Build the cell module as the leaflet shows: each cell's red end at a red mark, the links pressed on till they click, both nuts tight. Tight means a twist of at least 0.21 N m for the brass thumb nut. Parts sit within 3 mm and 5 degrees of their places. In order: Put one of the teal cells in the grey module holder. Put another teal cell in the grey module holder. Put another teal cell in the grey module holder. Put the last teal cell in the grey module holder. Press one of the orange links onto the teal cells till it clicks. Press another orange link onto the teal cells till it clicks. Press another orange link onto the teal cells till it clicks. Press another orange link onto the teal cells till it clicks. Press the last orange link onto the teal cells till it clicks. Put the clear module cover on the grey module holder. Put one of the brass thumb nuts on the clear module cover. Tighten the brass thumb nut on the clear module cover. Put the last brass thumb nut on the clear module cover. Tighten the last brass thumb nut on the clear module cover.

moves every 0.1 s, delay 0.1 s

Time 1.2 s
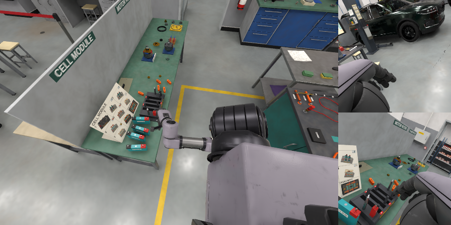C559 R482682346475595517492481598096t515488623i526605624m505606625r484606622l460602603e576648294 L380693145472595517581513558096t515512623i526395624m505394625r484394622l460398603e496652152

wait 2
Rr501490501l500498501
Rr504458494l505476507
Rr505437467l511447495
Rr503449447l512440467
Rr501478457l507462454
Rr500496480l501490466
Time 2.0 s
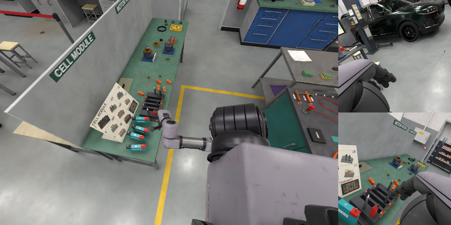C559 R482682346475595517492481598096t515488623i526605624m505606625r489543590l472548597e576648294 L380693145472594517581513558096t515512623i526395624m505394625r484394622l460398603e496652152

Rr500499494l499502485
Rr500501495l500501494
R496504501500502500500t500503501i500497501m500496500r500501496 L505499502498501501500t500498500i500501500m500501500r500502500l500501501
R491510503501506499500t500504501i500498500m500498500 L514498505495502503500t500492502i500504501m500502500r500505500l501504502
R484518505501511499500t500512503i500494502m500494501r500500497l500500497 L525497508491504505500t500497501i500503501m500503500r500503500l500502501
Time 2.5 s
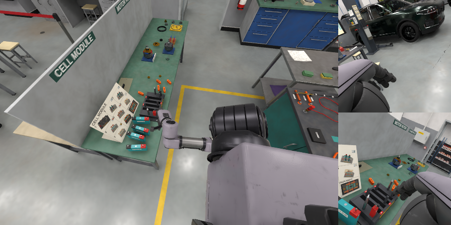C559 R482683346475595517493481598096t515488623i526605625m505605625r489540567l473538560e575648294 L381693145472594517581514557096t515511623i526395625m505394625r484394622l460398603e497652152

R478525507501514501500t500501500i500497500m500498500r500500499l500500499 L533495510487505507500t500495501i500503501m500501500r500504500l501502501
R474528509499516502500t500502500i499495500m500495500r500500501 L539494512485506508500t500489502i500506502m500502501r500505500l501503502
R473530510497517502500t500503499i499492499m500494499l500500501 L544494514485507507500t500499500i500501500m500502500r500501500l500498499
R473529510495517501500t500508500i499493499m500491500r500500501 L547493515487509505500t500499499i500503499m500505500r500503500l500499500
R473529509493517500500t500510500i499493499m500490500 L550492515489510502500t500500499i500505499m500508500r500505500l500502501
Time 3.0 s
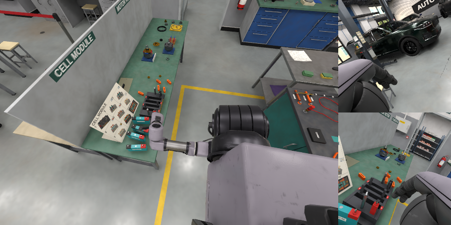C559 R471695350479595522518482597086t515496625i525595626m505598625r489540566l473537559e554655290 L398690150462592498583535544087t515501626i525401626m505397626r485401622l461402605e518655155

R476526509492515497500t500510500i499492500m500489500 L551492514493510500500t500495500i499506499m500510500r501509500l501506503
R479522509490512494500t500511500i499490500m500489500 L550492514495511498500t500492500i499507500m500511500r501510500l502508503
R482520508489510492500t500511500i499490500m500489500 L552492514496512497500t500490500i499509500m500511500r501511500l502509503
R486517507489509491500t500510500i499489500m500489500 L550491514497512497500t500490500i499510500m500511500r500505500l502508502
R489516504491507492500t500510500i499490500m500495500 L551491514498512496500t500490500i499509500m500511500r500505500l502509501
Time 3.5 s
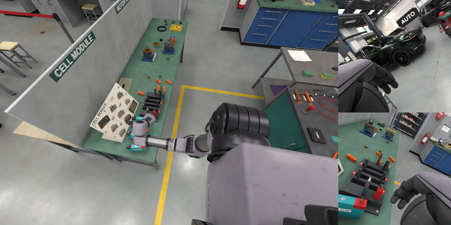C559 R459709355490599510542495591055t515512625i524582625m505581625r489540566l473538559e529655295 L425685158460592493589540522068t515495625i524411626m505412626r486413622l463410608e546650157

R491513503493505494500t500502500i500495500m500495500 L551492514499512496500t500491500i499509500m500505500r500505500l501506500
R495509502496503496500t500503500i500497500m500496500 L552493513502513495500t500493500i500504500m500505500l501504500
Rt500503499i500498499m500498499 L551493512507514494500t500498500i500505500m500504500r500505500l501504500
Rt501512498i499493499m500495499r500500498l500500498 L549495511510514494500i500502499m500501499r500505500l501505500
Rt500501500i500499500m500499500r500500499l500500501 L545499511510513495500t500492498i499507499m500503499
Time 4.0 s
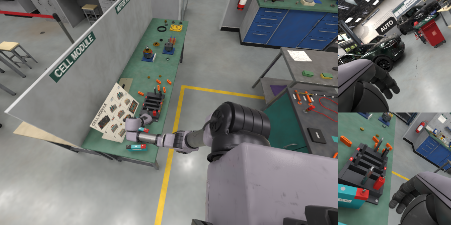C559 R455715356500600500549500587037t515520624i523572625m505572625r489540566l473538559e516652299 L452681165467594502594533502045t515483625i523423626m505423626r486420622l465420609e571636157

R500500500t500501500m500499500l500500501 L536505509509510496500t500499500i500501500m500501500r500501500l500501500
Rt499496501i500503501m500502501r500500501l500500501 L525511506507507498500t500497499i500502500r500501500l500501500
L512510503t500503500i500498500
Ri500501500 L505505502
Li500498500
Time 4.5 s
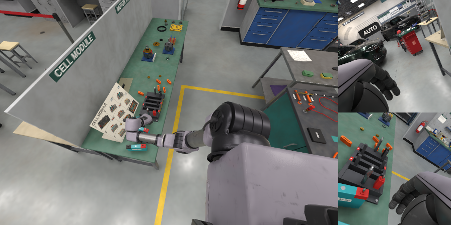C559 R456715356500600500549500587034t515523624i523571626m505572625r489540566l473538560e516652299 L468684170473594519595529491039t515480624i523427625m505425625r487424622l466424609e581623148

hold
hold
B499495506
B497484521
B496470539
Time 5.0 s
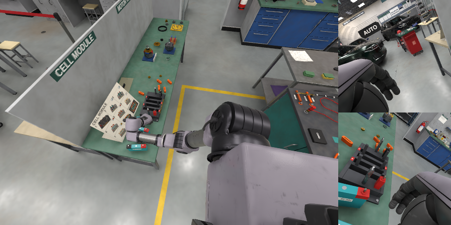C559 R455715355500600500549500587035t515522624i523572625m505572626r489540566l473538560e517652298 L468684169473594519595529491042t515482624i523425625m505425625r487424622l466424609e580623148

B495459553
L500501501 B495455557
B495461550
L499500499 B496472536
B498487516
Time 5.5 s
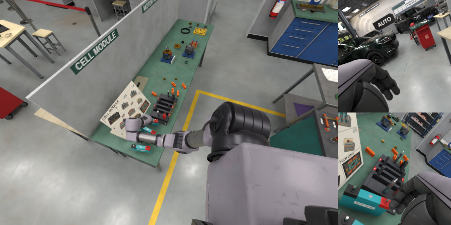C559 R456715356500600500549500587035t515522624i523572625m505572626r489540566l473538560e516652297 L469684170473594519595529491042t515482624i523425625m505425625r487424622l466424609e579623146

hold
hold
hold
hold
hold
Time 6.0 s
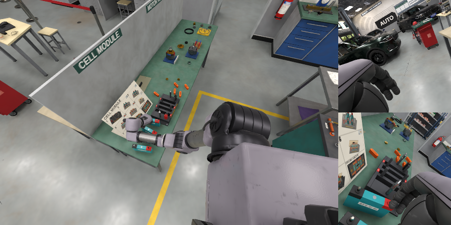C559 R455715356500600500549500587035t515522624i523572625m505572626r489540566l473538560e516652299 L468684170473594519595529491042t515482624i523425625m505425625r487424622l466424609e581623148

hold
R500505500e500505500 L500505500e500505500
R500512500e500512500 L500512500e500512500
R500520500e500519500 L500520500e500519501
R500526500e499521500 L500526500e499523502
R500527500e499522500 L500527500e499524502
R500523500e500521500 L500523500e500522500
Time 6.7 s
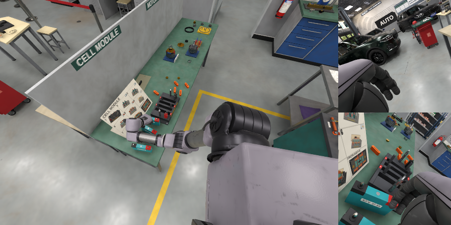C559 R456716356500600500549500587035t515522624i523572625m505572626r489540566l473538560e516652299 L468685170473594519595529491042t515482624i523425625m505425625r487424622l466424609e581623149

R500520500e500521500 L500520500e500521500
R500520500e500522500 L500520500e500521500
R500517500e501521500 L500517500e501520499
R500511500e502518500 L500511500e501515498
L500504500
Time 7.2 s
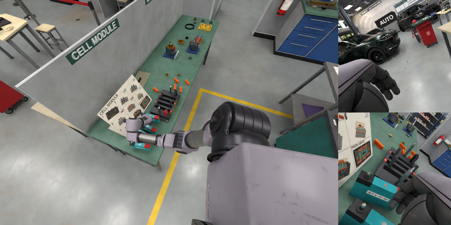C559 R455716356500600500549500587035t515522624i523572625m505572626r489540566l473538560e516652299 L468685170473594519595529491042t515482624i523425625m505425625r487424622l466424609e581623149

hold
hold
hold
hold
R503509500
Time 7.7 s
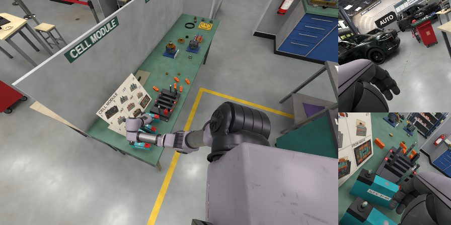C559 R456715356500600500549500587035t515522624i523572625m505572626r489540566l473538560e516652299 L468684170473594519595529491042t515482624i523425625m505425625r487424622l466424609e581623148

R505517501
R505519501500501500500
R502516501t500502500i500498500m500498500
R500515500t500506500i500495500m500494500
R500513499
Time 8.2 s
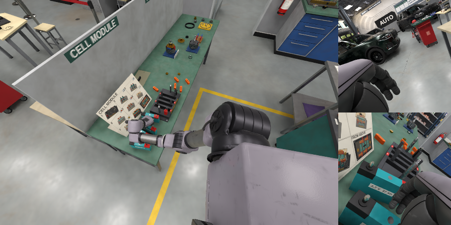C559 R457723356500600500550500587033t515523625i523571625m505571626r489540566l473538560e516652299 L468684170473594519595529491042t515482624i523425625m505425625r487424622l466424609e581623148

R501508499t500505500i500495500m500494500
R500503500t500499500i500495500m500495500
Rt500501500i500499500m500499500
Rt501514496i500496498m500495497r500500499l500500499
Rt503526491i499491497m500490495r500500497l500500497
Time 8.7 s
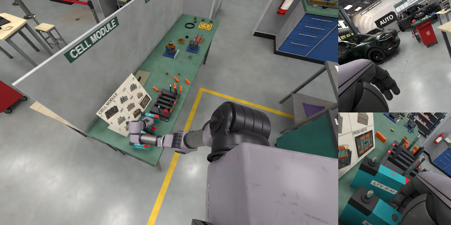C559 R457725356500600500550500587025t515526625i522566625m505566626r489540566l473538560e514652299 L468684170473594519595529491042t515482624i523425625m505425625r487424622l466424609e581623148

Rt504532487i499486495m500486493
Rt504530489m500485494r500500497l500500497
Rr500500497l500500498
R500497501l500500498
R500494501r500500497l500500498
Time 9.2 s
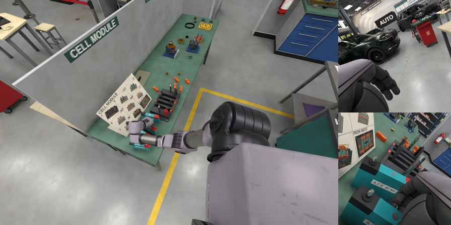C559 R457725356500600500550500587021t515529624i522565625m505565625r489540561l473538555e514652299 L468684170473594519595529491042t515482624i523425625m505425625r487424622l466424609e581623148

R500489501
R499483501t503527489i499486496r500501497l500501498
R499480502
R499478501t503526490i499487496m500486494r500501498l500501498
R499484501t503525491r500501498
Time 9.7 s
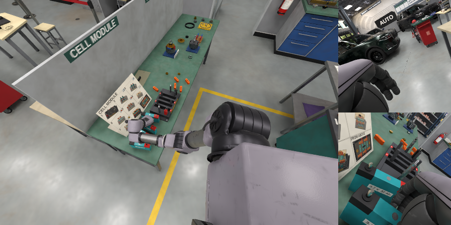C559 R457719356500600500550500587021t515529624i522566625m505566625r488541558l473538553e516652299 L468684170473594519595529491042t515482624i523425625m505425625r487424622l466424609e581623148

Rt503524491r500501499l500501499
Ri499488496m500487494r500502499l500501499
hold
Rt502523492m500487495l500501499
hold
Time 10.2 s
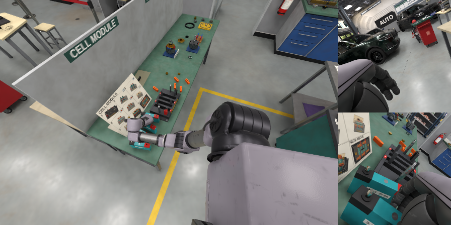C559 R457717356500600500550500587021t515529624i522566625m505566625r488543556l472540551e517653299 L468684170473594519595529491042t515482624i523425625m505425625r487424622l466424609e581623148

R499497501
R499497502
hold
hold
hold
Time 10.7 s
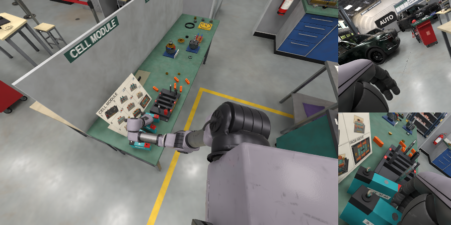C559 R457717356500600500550500587022t515529624i522566625m505566626r488543556l472540550e517652299 L468684170473594519595529491042t515482624i523425625m505425625r487424622l466424609e581623148

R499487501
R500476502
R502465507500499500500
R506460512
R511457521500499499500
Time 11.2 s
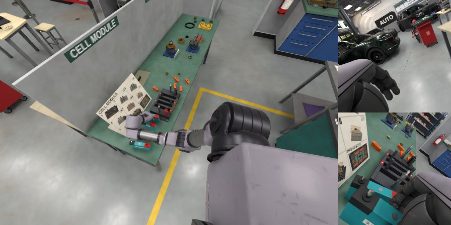C559 R458707358500600500549500587022t515529624i522565625m505566626r488543556l472540550e519653301 L468684169473594519595529491042t515482624i523425625m505425625r487424622l466424609e581623148

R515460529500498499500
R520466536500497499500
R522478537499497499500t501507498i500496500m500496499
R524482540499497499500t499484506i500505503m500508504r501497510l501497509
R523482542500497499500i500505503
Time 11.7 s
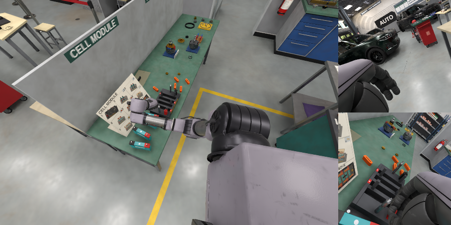C559 R467690374501600500545500589000t516547619i521557623m505554621r488543556l472540551e529650316 L468684170473594519595529491042t515482624i523425625m505425625r487424622l466424609e581623148

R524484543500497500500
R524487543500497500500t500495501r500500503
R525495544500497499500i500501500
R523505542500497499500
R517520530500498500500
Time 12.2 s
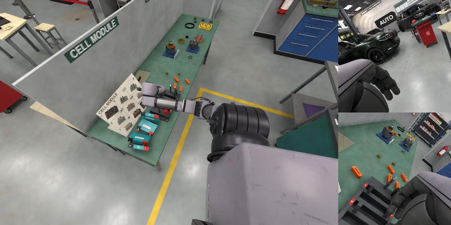C559 R480684397502600500540499592015t515532624i522562626m505562625r489540566l473537559e543637337 L468684170473594519595529491042t515482624i523425625m505425625r487424622l466424609e581623148

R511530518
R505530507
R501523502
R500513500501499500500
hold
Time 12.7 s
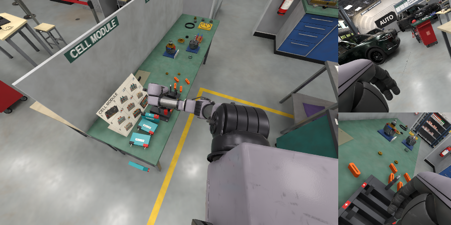C559 R484697404502600500539500592016t515532624i522562625m505562625r489540566l473537559e543637338 L468684170473594519595529491042t515482624i523425625m505425625r487424622l466424609e581623148

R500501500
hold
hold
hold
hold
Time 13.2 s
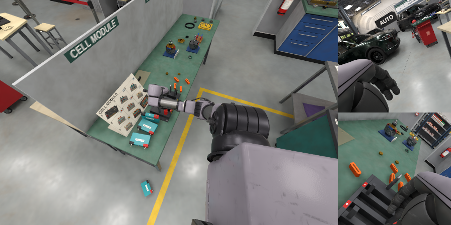C559 R484697404502600500538499592016t515532624i522562625m505562625r489540566l473537559e543638337 L468684170473594519595529491042t515482624i523425625m505425625r487424622l466424609e581623148

hold
hold
R493503493500499501500t500498500i500502500m500502500
R486508485501498501500
R478513477501496501500t500495500i500505500m500505500
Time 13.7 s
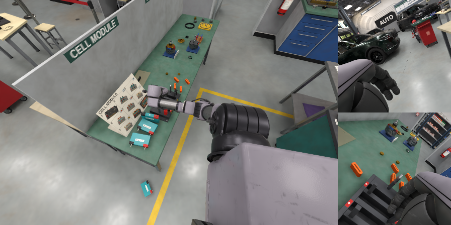C559 R482698402501600500537499593018t515531624i522563625m505563625r489540566l473537559e542638336 L468684170473594519595529491042t515482624i523425625m505425625r487424622l466424609e581623148

R473516472501495501500t500498500i500501500m500502500
R469518468501494501500t500496500i500504500m500504500
R467519467500494501500t500499500i500501500m500501500
R470519470499495500500t500495500i500505500m500504500
R474519474499495500500t500495500i500504500m500504500
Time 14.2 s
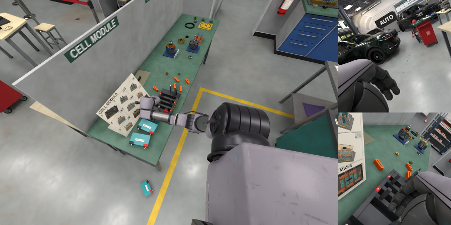C559 R467707387500600501528499596026t515527624i522568625m505567625r489540566l473537559e532647323 L468684170473594519595529491042t515482624i523425625m505425625r487424622l466424609e581623148

R481517481
R489515488499498500500
R494509495m500501500
hold
R500500500
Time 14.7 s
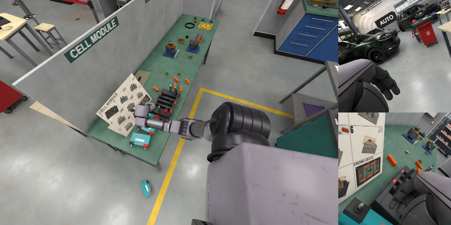C559 R460714380500600500524500597035t515522624i523571626m505572625r489540566l473537559e523649314 L468684170473594519595529491042t515482624i523425625m505425625r487424622l466424609e581623148

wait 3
R501500500
hold
R501500500
hold
hold
R500509500
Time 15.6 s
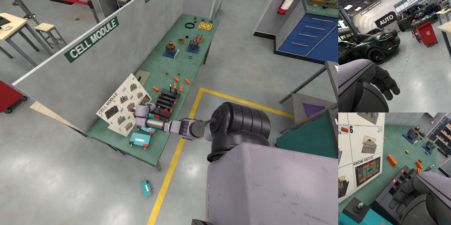C559 R460714380500600500524500597035t515522624i523571626m505572625r489540566l473537559e524649314 L468684170473594519595529491042t515482624i523425625m505425625r487424622l466424609e581623148

R500518500
R500520499
R500516500501501500500t500502500i500498500m500499500
R500515500t500505500i499494500m500495500
R500513499500500500500
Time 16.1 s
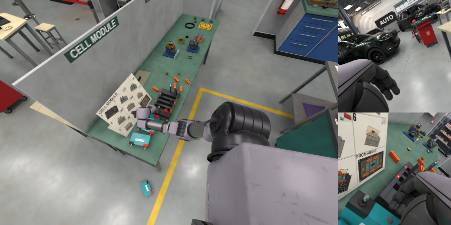C559 R460722380500600500525500597033t515523624i523570626m505571625r489540566l473537559e520649313 L468684170473594519595529491042t515482624i523425625m505425625r487424622l466424609e581623148

R500508499t500504500i499494500m500495500
Rt500504500i500499500m500495500
Rt500499500m500495500
Rt501510497i499493498m500496498r500500499l500500499
Rt502522493i499487496m500491496r500500497l500500498
Rt503531488i499483494m500487493l500500497
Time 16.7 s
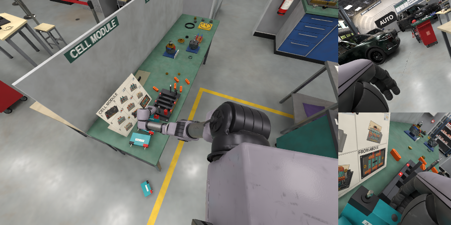C559 R460725380500600500525500597023t515527624i522565625m505565625r489540566l473537559e518649312 L468684170473594519595529491042t515482624i523425625m505425625r487424622l466424609e581623148

Rt503529489m500487494r500500497
Rt503529489i499483494m500486494r500500497l500500498
R500497500l500500498
R500494500r500500497l500500498
R500489501
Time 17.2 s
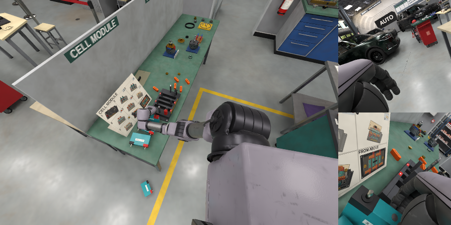C559 R460725379500600500525500597021t515528624i522564625m505565625r489540561l473537555e518649312 L468684170473594519595529491042t515482624i523425625m505425625r487424622l466424609e581623148

R499482502t503527490i499484495m500488495r500501497l500501498
R498479502t503526490i499485495r500501497l500501498
R499477501t503525491m500489495l500501498
R499484501t503524492i499486496m500489496r500501498
Rt503523492m500490496l500501499
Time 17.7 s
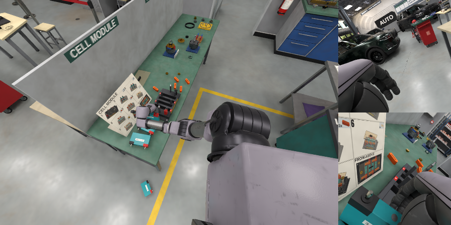C559 R460717379500600500525500597021t515528624i522564625m505565625r488541557l473538552e522649314 L468684170473594519595529491042t515482624i523425625m505425625r487424622l466424609e581623148

Ri499487496r500502499
Rt503522493l500501499
Rt503521494i499488496m500490496l500501499
Rt503520494m500491496
hold
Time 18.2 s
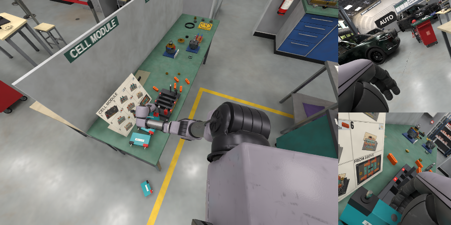C559 R460717379500600500525500597022t515528624i522564626m505565625r488543555l472540551e522649314 L468684170473594519595529491042t515482624i523425625m505425625r487424622l466424609e581623148

Rt502519494
R499497502
hold
R499497501t502520493
hold
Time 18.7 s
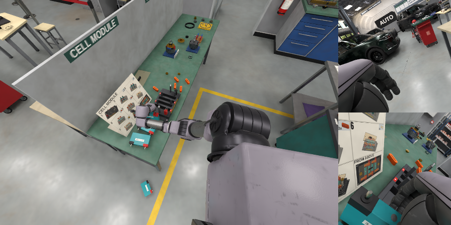C559 R460716380500600500525500597022t515528624i522564626m505565625r488543555l472540551e522649314 L468684170473594519595529491042t515482624i523425625m505425625r487424622l466424609e581623148

R499492500
R500482501t502522493i499487496m500490496
R500468502t502523493
R499457502t503523492
R500451502
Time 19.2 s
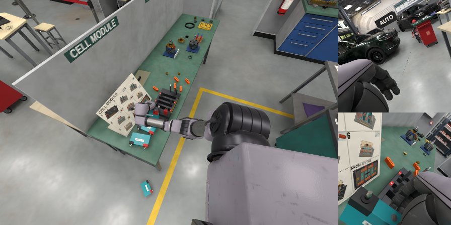C559 R460708380500600500525500597022t515528624i522564626m505565625r488543555l472540551e525649315 L468684170473594519595529491042t515482624i523425625m505425625r487424622l466424609e581623148

R502446503
R508448510500502499500t503521493
R517455520499503499500
R526466529499505499500
R533481536499506498500
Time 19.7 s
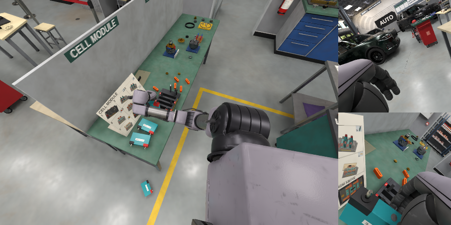C559 R465684385500600500528500596022t515528624i522564626m505565625r488543555l472540551e532645326 L468684169473594519595529491042t515482624i523425625m505425625r487424622l466424609e581623148

R535497538499506498500
R533511537499506499500t502520494i499488496m500491496
R528524530500505499500
R520537522500503499500
R511543512500502500500
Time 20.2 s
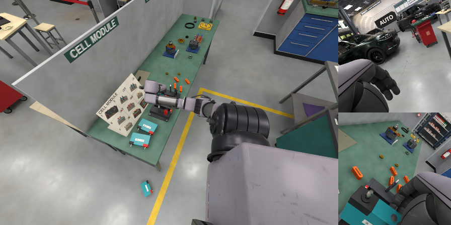C559 R481690403503600498537500593022t515528624i522564626m505565625r488543555l472540551e543635339 L468684170473594519595529491042t515482624i523425625m505425625r487424622l466424609e581623148

R504544505
R500537501
R499528500
R499517500
hold
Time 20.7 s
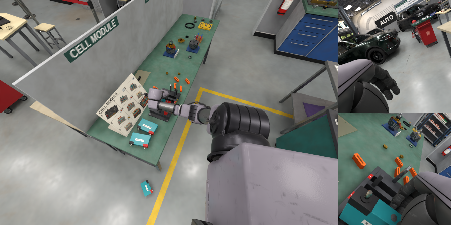C559 R484710405503600498538501592022t515528624i522564626m505564625r488543555l472540551e536641333 L468684169473594519595529491042t515482624i523425625m505425625r487424622l466424609e581623148

hold
hold
hold
hold
R500500502500500499500
R500503502500499498500
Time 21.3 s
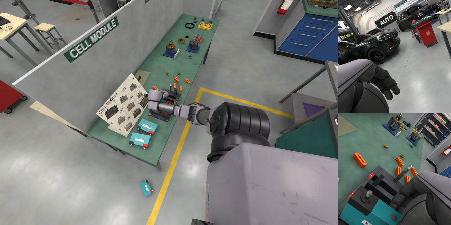C559 R483711404503600498538500592022t515528624i522564626m505564625r488543555l472540551e535641332 L468684170473594519595529491042t515482624i523425625m505425625r487424622l466424609e581623148

R500504502
R499504501500500499500
R498503502
R496501502
R499502501501500502500
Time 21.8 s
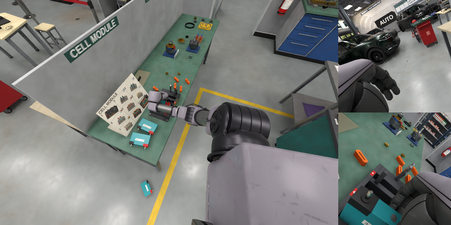C559 R483714405505600498538500593022t515528624i522564626m505564625r488543555l472540551e531642331 L468684169473594519595529491042t515482624i523425625m505425625r487424622l466424609e581623148

R503504500502500504500
R504506499502500504500
R502506500
hold
R500499501
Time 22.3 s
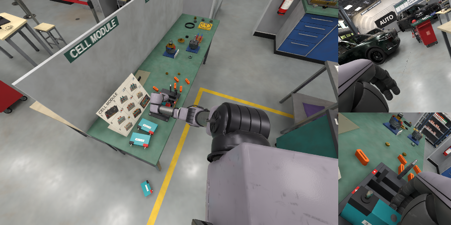C559 R484718405500600500538500593022t515528624i522564626m505564625r488543555l472540551e533643329 L468684170473594519595529491042t515482624i523425625m505425625r487424622l466424609e581623148

hold
hold
R500501501
R500505501t501521493
R499506501
R499504501
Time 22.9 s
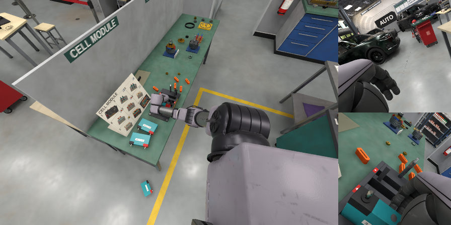C559 R484720405501600500538500593022t515528624i522564626m505565625r488543555l472540551e532643329 L468684169473594519595529491042t515482624i523425625m505425625r487424622l466424609e581623148

R500503501
R500502501
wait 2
R500500501t502517495i499491497m500493497
Rt500506499i500497499m500498499
R500499501t500499500i500501500m500501500
hold
